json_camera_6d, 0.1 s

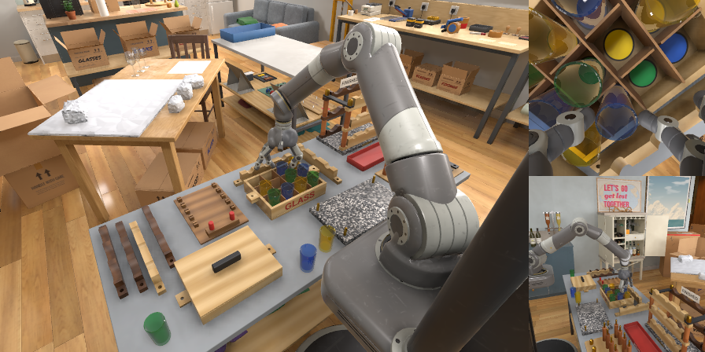R 71 -46 1180, 1 78 62, -98 -12 16, 51, tips 0 -39 175, 30 98 175, 0 36 178, -30 97 175. Base. Camera 784, -3 -79 -62
{"arm": {"position": [0.071, -0.046, 1.180], "rotation": [-0.204, 0.608, -0.767, -0.979, -0.120, 0.165], "gripper": 0.051, "thumb": [0.000, -0.039, 0.175], "index": [0.030, 0.098, 0.175], "middle": [0.000, 0.036, 0.178], "ring": [-0.030, 0.097, 0.175]}, "base": [0.000, 0.000, 0.000]}

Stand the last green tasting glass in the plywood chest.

{"arm": {"position": [0.071, -0.046, 1.180], "rotation": [-0.204, 0.609, -0.767, -0.979, -0.120, 0.165], "gripper": 0.057, "thumb": [0.000, -0.041, 0.175], "index": [0.030, 0.121, 0.161], "middle": [0.000, 0.039, 0.178], "ring": [-0.030, 0.120, 0.161]}, "base": [0.000, 0.000, 0.000]}
